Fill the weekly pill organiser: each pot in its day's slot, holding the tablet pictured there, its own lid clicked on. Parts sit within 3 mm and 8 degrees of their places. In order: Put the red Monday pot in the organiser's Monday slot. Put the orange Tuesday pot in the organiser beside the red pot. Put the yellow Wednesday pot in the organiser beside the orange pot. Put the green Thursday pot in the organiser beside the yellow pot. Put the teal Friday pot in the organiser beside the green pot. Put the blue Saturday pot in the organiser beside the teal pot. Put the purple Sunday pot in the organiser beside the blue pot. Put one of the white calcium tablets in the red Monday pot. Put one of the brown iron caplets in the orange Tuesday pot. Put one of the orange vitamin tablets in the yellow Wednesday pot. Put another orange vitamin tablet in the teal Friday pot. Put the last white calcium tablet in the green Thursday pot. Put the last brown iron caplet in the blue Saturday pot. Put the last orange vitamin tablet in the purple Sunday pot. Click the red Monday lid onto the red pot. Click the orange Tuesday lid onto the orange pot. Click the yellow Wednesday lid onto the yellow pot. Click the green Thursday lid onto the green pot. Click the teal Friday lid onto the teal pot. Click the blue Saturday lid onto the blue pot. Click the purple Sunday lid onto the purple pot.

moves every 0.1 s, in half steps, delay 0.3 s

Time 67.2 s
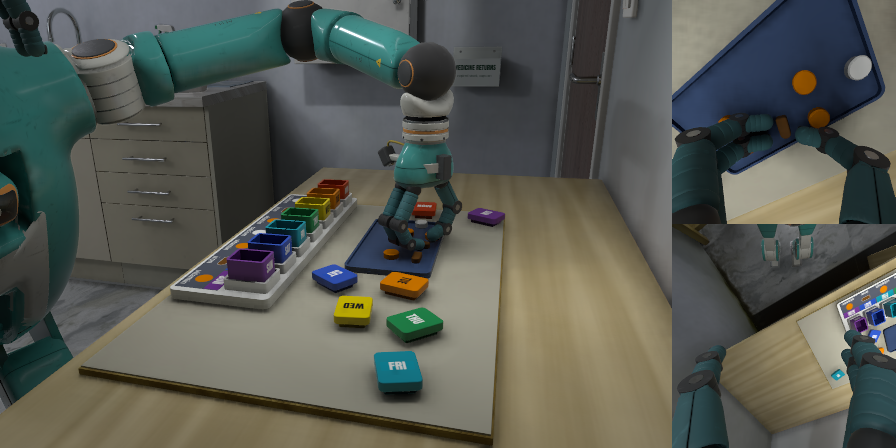C520 R419502366500600499568500573126t500425646i512574647m488574647e361462324 L528575436500600500581500559021t500520629i512481631m488481631e487503496

Li500505500m500505500
Lt500497500i500505500m500505500
Li500505500m500505500
Lt500502500i500499500m500505500
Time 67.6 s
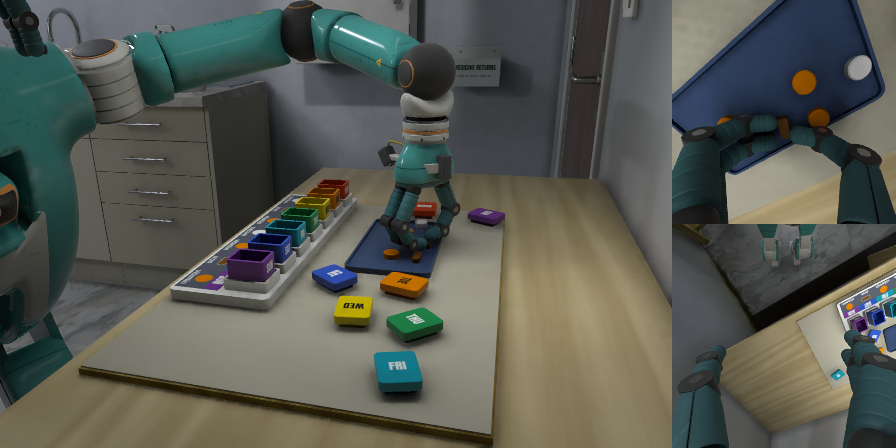C520 R419502366500600499568500573126t500425646i512574647m488574647e361462324 L528575436500600500581500559011t500514629i512486631m488486631e487503496

Lt500500499i500501499m500501499
Lt500498498i500502498m500501498
Lt500496497i500503498m500501498
Lt500496498i500503499m500502499
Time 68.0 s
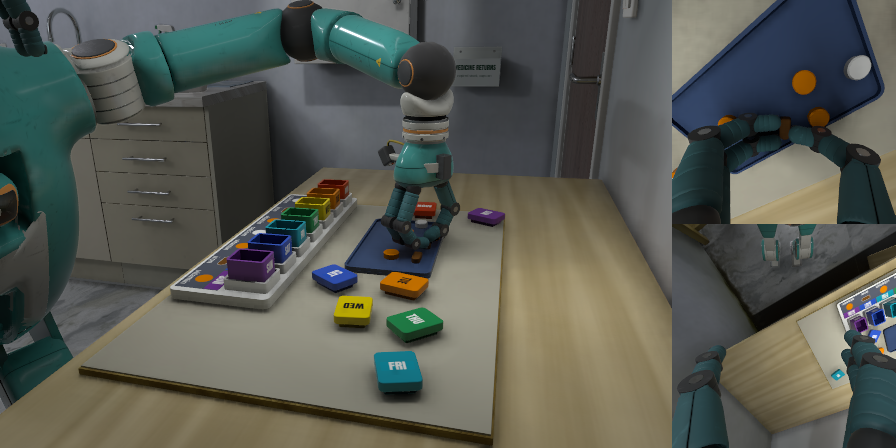C520 R419502366500600499568500573126t500425646i512574647m488574647e361462324 L528575436500600500581500559007t500514630i512489631m488491631e487503496

Lm500503499
L500494500i500503499
L500474500t500495498m500504498
L497452503500504500500i500504499
